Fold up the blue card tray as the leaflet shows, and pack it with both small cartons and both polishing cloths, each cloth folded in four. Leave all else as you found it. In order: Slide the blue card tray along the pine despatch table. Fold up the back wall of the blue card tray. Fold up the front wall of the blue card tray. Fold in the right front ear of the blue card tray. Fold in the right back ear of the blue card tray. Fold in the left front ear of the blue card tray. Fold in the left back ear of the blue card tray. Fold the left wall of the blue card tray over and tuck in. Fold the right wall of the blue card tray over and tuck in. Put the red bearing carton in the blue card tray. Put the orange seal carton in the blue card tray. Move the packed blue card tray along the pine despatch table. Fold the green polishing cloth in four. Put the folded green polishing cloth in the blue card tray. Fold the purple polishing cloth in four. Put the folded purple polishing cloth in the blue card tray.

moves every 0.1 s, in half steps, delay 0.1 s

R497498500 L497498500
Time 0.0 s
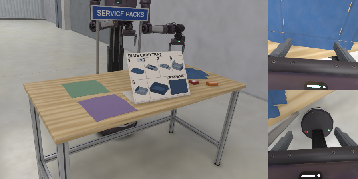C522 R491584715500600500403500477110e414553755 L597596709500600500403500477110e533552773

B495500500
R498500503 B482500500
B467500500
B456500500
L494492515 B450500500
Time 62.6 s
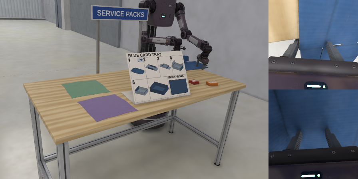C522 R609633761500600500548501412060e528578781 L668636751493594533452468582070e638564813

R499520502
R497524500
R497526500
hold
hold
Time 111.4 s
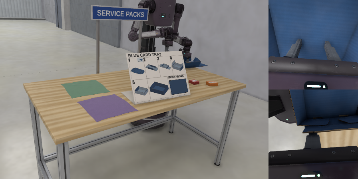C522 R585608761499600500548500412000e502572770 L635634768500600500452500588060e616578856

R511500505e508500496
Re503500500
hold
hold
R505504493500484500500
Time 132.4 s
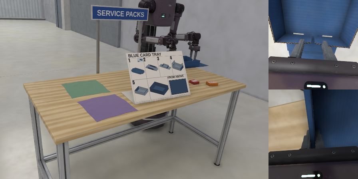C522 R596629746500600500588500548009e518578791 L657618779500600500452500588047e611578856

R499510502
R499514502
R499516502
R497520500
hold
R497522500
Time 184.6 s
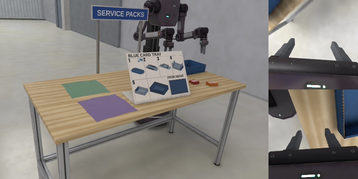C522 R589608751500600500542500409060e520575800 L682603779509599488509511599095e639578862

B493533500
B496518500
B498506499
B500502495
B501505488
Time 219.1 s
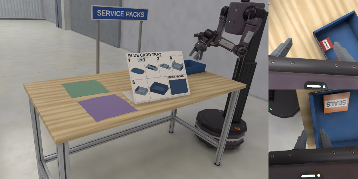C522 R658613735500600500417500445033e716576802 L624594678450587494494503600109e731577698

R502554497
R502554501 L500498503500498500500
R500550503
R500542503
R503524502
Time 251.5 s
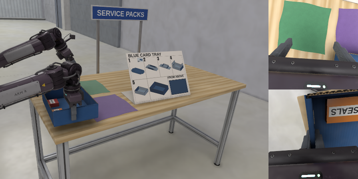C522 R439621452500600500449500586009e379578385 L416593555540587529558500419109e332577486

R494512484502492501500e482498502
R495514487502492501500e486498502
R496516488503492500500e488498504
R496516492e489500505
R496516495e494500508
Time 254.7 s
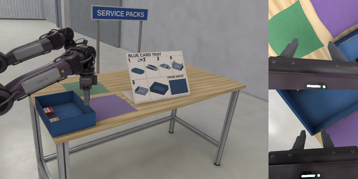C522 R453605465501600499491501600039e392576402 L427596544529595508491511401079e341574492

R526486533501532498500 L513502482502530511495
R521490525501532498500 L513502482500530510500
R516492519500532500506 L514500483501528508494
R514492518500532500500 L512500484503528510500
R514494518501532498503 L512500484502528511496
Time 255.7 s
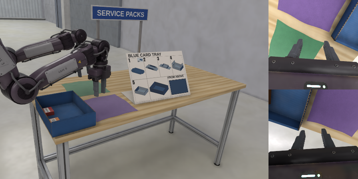C522 R464601479501600499551501586042e407571413 L435598536511599500438507422055e351569496

R511494515501526498500 L508502489501522508497
R511494515501526498500 L508502489501520508500
R510494514500526500505 L508500489501520506497
R508494513500524500500 L510498490501518506500
R509494511500520500503 L507500490501516506500
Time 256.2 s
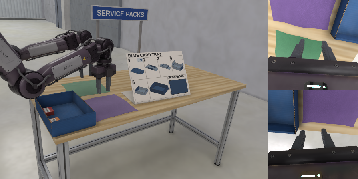C522 R468600484500600498573501568042e412567417 L438599533503600500421502438045e356566498

R507496510500518500500
R506496509501518498500
R502496504 L497498498500500500500
hold
hold
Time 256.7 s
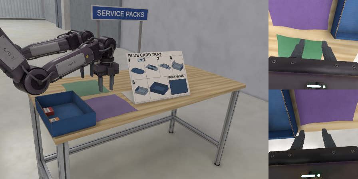C522 R470599486501600499582500557045e414565419 L439599532500600500418500443045e356566498

hold
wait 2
B500503500
B500510499
B500521498
L494500505 B500532498
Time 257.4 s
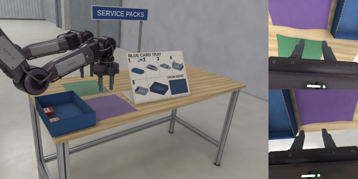C522 R470599487500600499582500557045e413565421 L438599532500600500418500443045e355566499

B500541497
B500549497
B501554496
B501557496
B500558496
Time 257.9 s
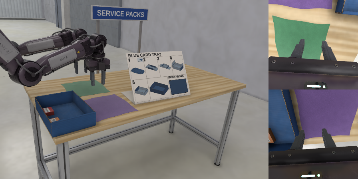C522 R456599506501600499583500556045e399565439 L425599552500600500417500444045e343566519

B500558496
B501555496
B501550496
B500543497
B500534497
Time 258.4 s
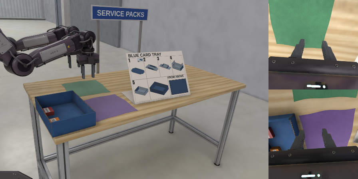C522 R438599532501600498584500555045e379565467 L408599578501600500416500445045e324566548

B500525498
B500514499
hold
hold
B500500500
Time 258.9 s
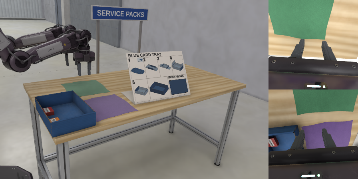C522 R434599538501600499584500555045e375565473 L404599585501600500416500445045e321566554

R497504500e503502507 L497506500e503504502
R495518504e504516505 L495520504e503518502
R496534502e502532504 L496534502e504532501
R498546499e502540504 L498544499e504538501
R500550497e500540503 L500550497e503540500
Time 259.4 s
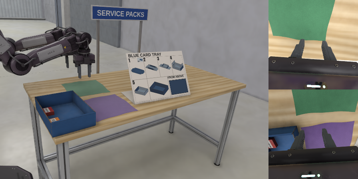C522 R434604538501600499584500555045e375570473 L403604585500600500416500445045e320570554

R501544496e500538503 L500546497e503538502
R497540498e502538504 L497538498e503536502
R496538499e502536504 L496536499e504536501
R498536499e504536505 L498536499e506536502
R498532499e504536505 L498532499e508536503
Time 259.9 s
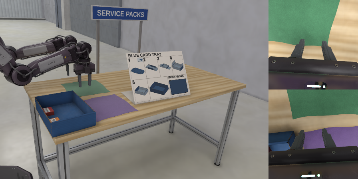C522 R434617538501600499584500555045e374581473 L403617585500600500416500445045e320582554

R498520499e505530506 L498520499e508530503
hold
L498498499
hold
hold
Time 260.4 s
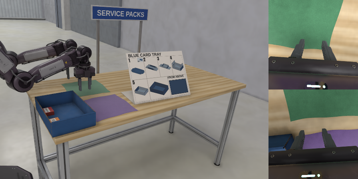C522 R434621538501600499584500554045e375588473 L404621585501600500416500445045e320588554

hold
R503504510 L504504508
R505506521 L509506519500502500500
R507508527500502500500 L513508526
R508510530 L514508529
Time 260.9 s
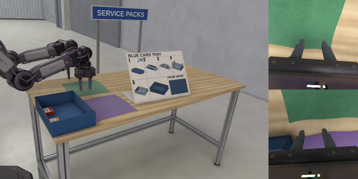C522 R435622541500600499584500554045e375586475 L405623587500600500416500446045e322587555

R508510533503502500500 L514508529500502500500
R510510534503502500500 L515508530
R509510536502502501500 L517510532501502498500
R510510534502502501500 L517512532
R507512527 L513514526500502500500
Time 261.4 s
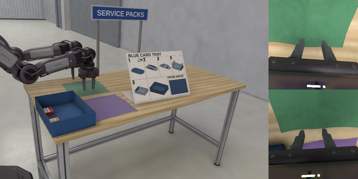C522 R438626550500600500585501553045e378580483 L410626596500600500415500447045e327582559

R504516518501502498500 L507516517
R501520508 L503520507
R499520502 L500520500
R497512498 L498512499
R498504496
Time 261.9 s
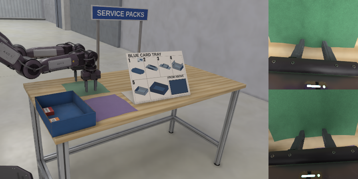C522 R439631555500600500586500552045e379577487 L412631600500600500414500448045e330579561

hold
hold
R500502497 L497502498
R500506497 L497506498
R498508499 L497508498
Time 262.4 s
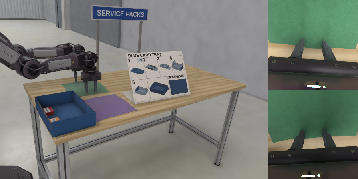C522 R439633555500600500586500552045e379577487 L412633600500600500414500448045e330579561

R497508498 L498508499
R497508498 L498508499
R498508496 L500506497
R498506496500500500497 L498506496
R500506497500500500496
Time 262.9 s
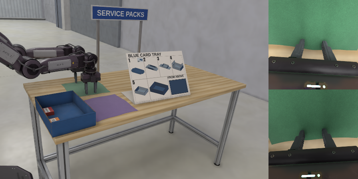C522 R439634555500600500586500552045e379576487 L412634600500600500414500448045e330579561

R500506497500500500490
R498506496500500500515
R498506496500500500509
hold
hold
R500506497500500500505 L498506496500500500492
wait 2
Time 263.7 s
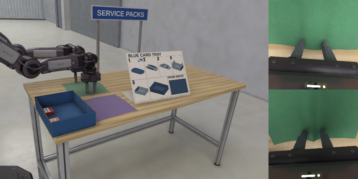C522 R439634556500600500586500552035e379576488 L412634600500600500414500448045e330579561

R498506496
hold
L497506498500500500503
R498506496500500500494 L497506498500500500497
hold
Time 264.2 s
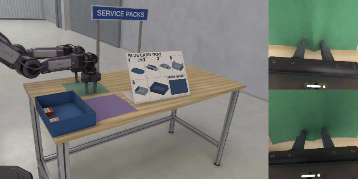C522 R439634556500600500586500552035e379576488 L412634600500600500414500448037e330579561

hold
hold
L498506499500500500490
L498506499
R498506496500500500505 L497506498500500500510
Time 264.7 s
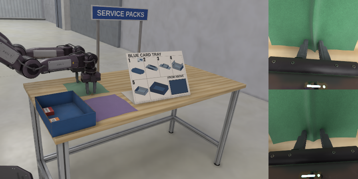C522 R439634556500600500586500552034e379576488 L412634600500600500414500448026e330579561

hold
hold
hold
R498506496500500500490 L497506498500500500494
R498506496500500500490
R498506496500500500490 L497506498500500500493
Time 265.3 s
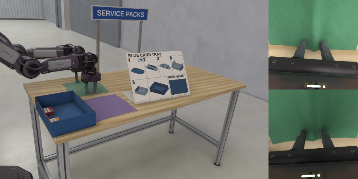C522 R439634556500600500586500552039e379576488 L412634600500600500415500448036e330579561

L497506498500500500504
hold
R498506496500500500503
R498506496500500500497 L497506498500500500497
L497506498
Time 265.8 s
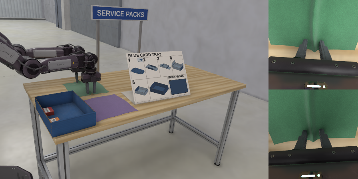C522 R439634556500600500586500552032e379576488 L412634600500600500415500448030e330579561

hold
hold
hold
hold
R500506497500500500497 L498506499500500500495
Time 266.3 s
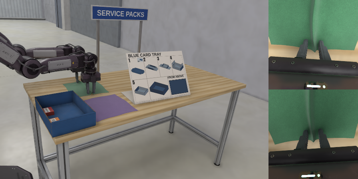C522 R439634555500600500586500552026e379576488 L412634600500600500415500448027e330579561

hold
hold
hold
R498506496500500500495 L497506498500502500497
L497506498500502500497
hold
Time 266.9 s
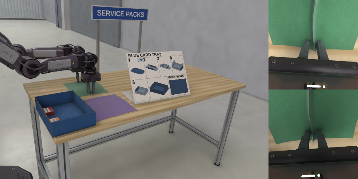C522 R439634555500600500586500552019e379576488 L412634600500600500414500449019e330579561

hold
R498506496500500500496 L498506499500500500494
hold
hold
L497506498
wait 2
R500506497500500500495 L497506498499500502496
hold
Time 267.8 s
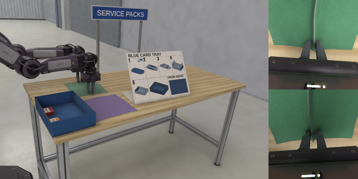C522 R439634555500600500585500552015e379576488 L412634600500600501414500449014e330578561

R500506497500500500495
R498506496500500500504
hold
R500506497500500500515
R500506497500500500497 L497506498500500500497
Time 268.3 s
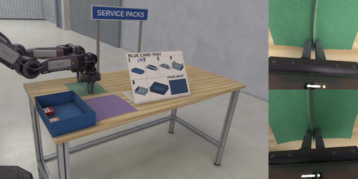C522 R439634555500600500585500552009e379576488 L412634600500600500414500449010e330578561

hold
L498506499500498500503
hold
hold
R498506496500500500505
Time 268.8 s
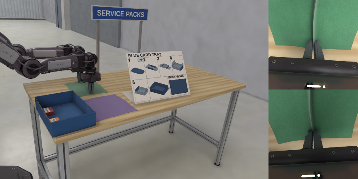C522 R439634556500600500585500552003e379576488 L412634600500600501415500448006e330579561

R498506496500500500495 L497506498500502500495
hold
hold
hold
hold
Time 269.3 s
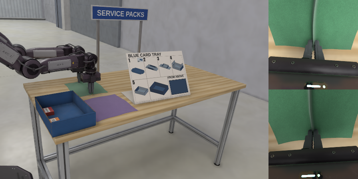C522 R439634556500600500585499552002e379576488 L412634600500600501414500449002e330579561

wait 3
R498500496 L497500498
R498492496 L497492498
R498484496 L497484498
R497478498 L497478498
R497478498 L497478498
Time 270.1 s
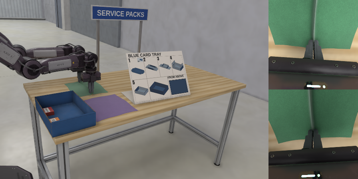C522 R439632555500600500585500552002e379577487 L412632600500600500414500449002e329579561

R498482496 L497482498
R500490497 L498490499
hold
hold
hold
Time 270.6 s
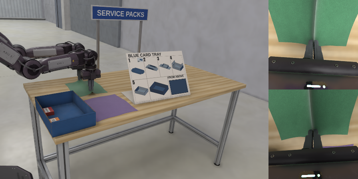C522 R439629555500600500585500552002e379577487 L412629600500600500414500449002e329579561

hold
hold
R497498498
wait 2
R498498496 L497496498
R498490496e503484507 L497490498e508486503
R498476496e504470508 L498478499e508470503
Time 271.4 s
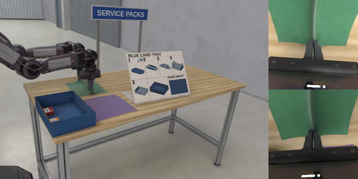C522 R439629555500600500585500552002e379577487 L412629600500600500414500449002e329579561

R497462498e505456506 L498462499e508456503
R498452496e507450505 L497450498e507450505
R498444496e507448505 L497442498e507450505
R500450497e505450506 L497450498e508450503
R498456499e505450506 L498456499e508450503
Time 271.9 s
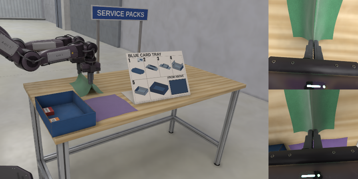C522 R439617555500600500585500552002e379568487 L412617600500600500414500449002e329570561

R498458499e504452505 L498458499e507450505
R497458498e504452505 L498458499e507452505
R498458496e504452505 L497458498e508452503
R498458496e505452506 L497458498e508452503
R498464496e505452506 L498464496e507452505
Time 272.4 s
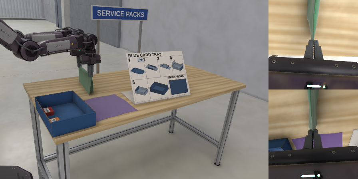C522 R439605555500600500585500552002e379556487 L412605600500600500414500449002e330558561

R497476498e504456505 L497476498e507458505
Re505474506
R500498497
hold
hold
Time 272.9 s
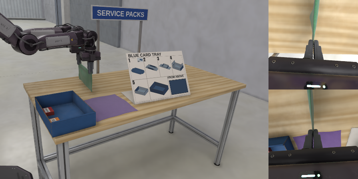C522 R439602555500600500585500552002e379549487 L412602600500600500414500449002e329551561

hold
hold
hold
hold
hold
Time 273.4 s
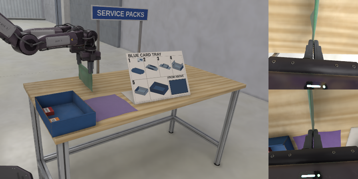C522 R439601555500600500585500552002e379549487 L412601600500600500414500449002e329551561

hold
hold
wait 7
Re508496499
hold
hold
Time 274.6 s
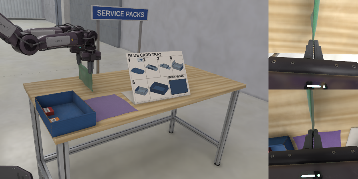C522 R439601555500600500585500552002e379549486 L412601600500600500414500449002e329551561

Re513492502
hold
Re519484504
hold
Re520480507 L497498498500498500500
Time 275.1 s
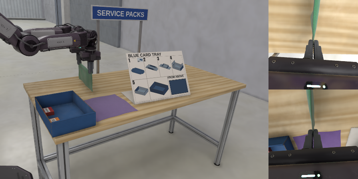C522 R439601555501600500585500552002e381549486 L412601600500600500414500449002e329551561

R496498499499496502500 L489498495500494500500
R494496501500490500500 L481500489500490500500
R492498501500484500500e515484506 L472500485500484500500
R493498503500480500500 L464500482500480500500
R493498503502480501500 L461500482500480500500
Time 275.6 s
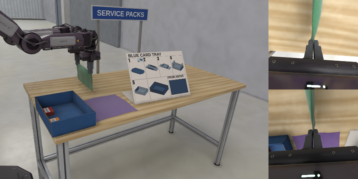C522 R438602556500600500581500558002e383546486 L408602599500600500419500442002e326555559

R491500506502480501500 L463500483499480502500
R490500507500478500500 L462502481499478502500
R490500507500476500500 L462502478500476500500
R488502506500474500500 L459502475500476500500e470516498
R487500508500474500500 L457500474499476502500e468514500
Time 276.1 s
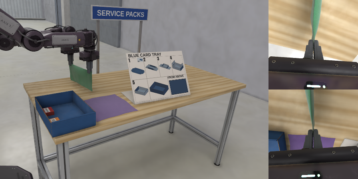C522 R437602558499600500568500574002e385544488 L398602594500600500433500426002e316562556

R486500510500474500500 L458500473500474503500
R485500511501474498500 L461502472502474501500
R485500511501476498500 L463502473500474500500
R485500511500476500500 L464502472500474500500
R482500512500474500500 L464502472500474500500
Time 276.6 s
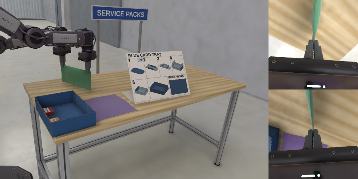C522 R434603562500600500547500588002e386541490 L387603587500600500453500412002e305567555

R482500512502474501500 L465502473499476502500
R480500511502476501500 L470500474499478502500
R482498512500480500500 L473500473500480500500
R483500510500480500500 L473500476500480500500
R483500507500480500500 L476500475500480500500
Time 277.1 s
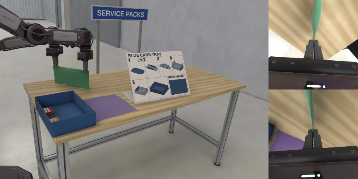C522 R429604566500600500526500597002e386538492 L379603579500600500474500403002e296570554

R483500507500482500500 L477502477500482500500
R485498507500484500500 L482500480500484500500
R489498502500490500500 L489500487499490502500
L495500494
hold
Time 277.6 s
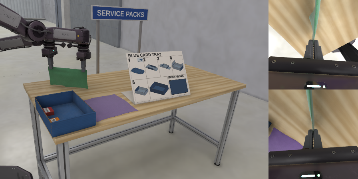C522 R425604569500600500511500599002e386536494 L373604574500600500489500401002e290570555

hold
L498498499
R498496496
hold
hold
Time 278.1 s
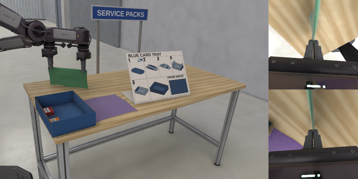C522 R425604569499600500510500599002e386536494 L373604574499600500489500401002e290570555

hold
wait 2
R496496495
hold
R499504492 L499502494
R498510486 L498510489
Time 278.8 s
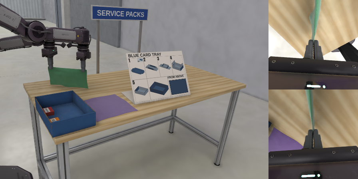C522 R425604569500600500510500599002e385536494 L373604574499600500489500401002e290570554

R497514483 L498516486
R496516482 L497516483
R495518479 L497518480
R496518478 L498520479
R497518476 L496518478501500498500
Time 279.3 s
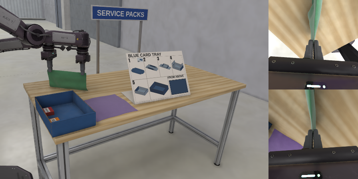C522 R425608565500600500511500599002e385540491 L373608571499600500489500401002e289571552

R496518475 L496518475
R494518474 L496520475
R495518472 L497520473
R495520472 L497520473
R495522472 L497522473
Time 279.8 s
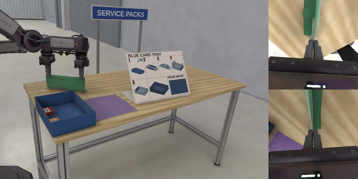C522 R424614559500600500510500599002e384546486 L372614565500600500489500401002e286572549

R495522472 L497522473
R495520472 L494522474
R497520473 L494522474
R495522472 L495522472
R495522472 L497522473
